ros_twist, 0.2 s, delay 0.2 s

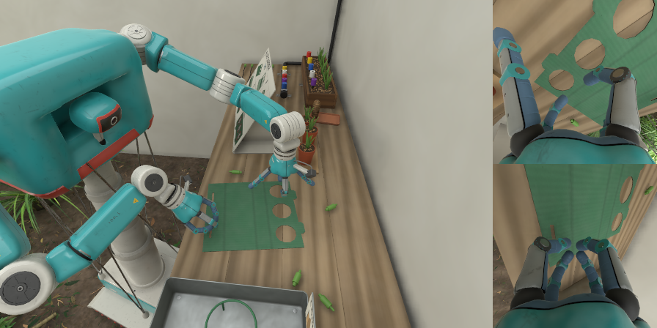R 449 -24 50, 54 27 -79, 82 -38 43, 15, tips 0 -16 122, 12 0 121, 0 12 121, -12 0 121. L 582 168 65, 1 -1 -100, 45 -89 1, 36, tips 0 25 111, 93 0 111, 0 -25 111, -93 0 111. Camera 729 -400 656, -32 69 -65, 91 41 -1

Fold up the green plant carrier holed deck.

right_twist: {linear: {x: 0.000, y: 0.000, z: 0.000}, angular: {x: 0.00, y: 0.00, z: 0.00}}
right_gripper: {position: 0.022}
right_thumb: {thumb_x: 0.000, thumb_y: 0.000, thumb_z: 0.000}
right_index: {index_x: 0.000, index_y: 0.000, index_z: 0.000}
right_middle: {middle_x: 0.000, middle_y: 0.000, middle_z: 0.000}
right_ring: {ring_x: 0.000, ring_y: 0.000, ring_z: 0.000}
left_twist: {linear: {x: 0.004, y: -0.002, z: -0.027}, angular: {x: 0.00, y: 0.00, z: 0.00}}
left_gripper: {position: 0.036}
left_thumb: {thumb_x: 0.000, thumb_y: 0.000, thumb_z: 0.000}
left_index: {index_x: 0.000, index_y: 0.000, index_z: 0.000}
left_middle: {middle_x: 0.000, middle_y: 0.000, middle_z: 0.000}
left_ring: {ring_x: 0.000, ring_y: 0.000, ring_z: 0.000}
